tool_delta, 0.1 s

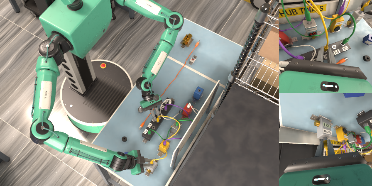R 5 1656 410, 70 70 14, -20 1 98, 13. L 49 1698 671, 32 69 -65, -90 0 -44, 13. Base. Camera 1759, -3 90 44, 100 3 0

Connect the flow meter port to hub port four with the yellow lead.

R507500507499503500487 L494500505500497500487 B500500500
